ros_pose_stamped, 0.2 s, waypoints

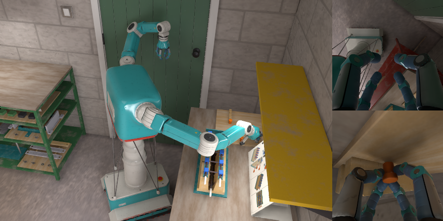R 689 -380 48, 73 17 -67, 31 79 53, 10, tips 0 -13 121, 20 0 122, 0 10 120, -7 0 119. L 314 302 294, -1 0 -100, 70 71 0, 34, tips 0 23 123, 24 0 123, 0 -24 123, -24 0 124. Base. Camera -292 -1433 1287, 27 73 -62, 94 -33 1
right_pose: {position: {x: 0.6892, y: -0.3801, z: 0.0482}, orientation: {x: 0.257, y: 0.876, z: 0.199, w: 0.355}}
right_gripper: {position: 0.0100}
right_thumb: {thumb_x: 0.0000, thumb_y: -0.0132, thumb_z: 0.1215}
right_index: {index_x: 0.0203, index_y: 0.0000, index_z: 0.1225}
right_middle: {middle_x: 0.0000, middle_y: 0.0102, middle_z: 0.1201}
right_ring: {ring_x: -0.0069, ring_y: 0.0000, ring_z: 0.1195}
left_pose: {position: {x: 0.3137, y: 0.3015, z: 0.2941}, orientation: {x: -0.378, y: -0.926, z: 0.000, w: 0.003}}
left_gripper: {position: 0.0335}
left_thumb: {thumb_x: 0.0000, thumb_y: 0.0234, thumb_z: 0.1228}
left_index: {index_x: 0.0237, index_y: 0.0000, index_z: 0.1234}
left_middle: {middle_x: 0.0000, middle_y: -0.0235, middle_z: 0.1230}
left_ring: {ring_x: -0.0241, ring_y: 0.0000, ring_z: 0.1235}
base: {forward: 0.0000, left: 0.0000, turn_left: 0.000}

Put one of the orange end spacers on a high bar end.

right_pose: {position: {x: 0.6806, y: -0.3870, z: 0.0810}, orientation: {x: 0.277, y: 0.870, z: 0.211, w: 0.349}}
right_gripper: {position: 0.0000}
right_thumb: {thumb_x: 0.0000, thumb_y: -0.0006, thumb_z: 0.1145}
right_index: {index_x: -0.0044, index_y: 0.0000, index_z: 0.1090}
right_middle: {middle_x: 0.0000, middle_y: -0.0033, middle_z: 0.1121}
right_ring: {ring_x: 0.0060, ring_y: 0.0000, ring_z: 0.1121}
left_pose: {position: {x: 0.3135, y: 0.3017, z: 0.2942}, orientation: {x: -0.378, y: -0.926, z: 0.000, w: 0.002}}
left_gripper: {position: 0.0334}
left_thumb: {thumb_x: 0.0000, thumb_y: 0.0230, thumb_z: 0.1229}
left_index: {index_x: 0.0238, index_y: 0.0000, index_z: 0.1233}
left_middle: {middle_x: 0.0000, middle_y: -0.0245, middle_z: 0.1230}
left_ring: {ring_x: -0.0242, ring_y: 0.0000, ring_z: 0.1235}
